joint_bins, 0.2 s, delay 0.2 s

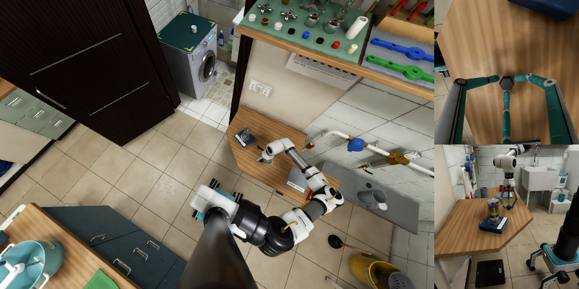R joints 61 41 -86 92 -114 75 -87, 471 -136 806, 0 0 -100, 77 -63 0, 41, tips 0 -26 200, 24 14 199, -23 13 199. Torso joints 464. Base. Camera 28 19 1963, 32 18 -93, 48 -88 0

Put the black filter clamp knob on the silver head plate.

128 128 128 128 128 128 128 19 128 138 125 116 121 124 140 121 124 128 128 128 128
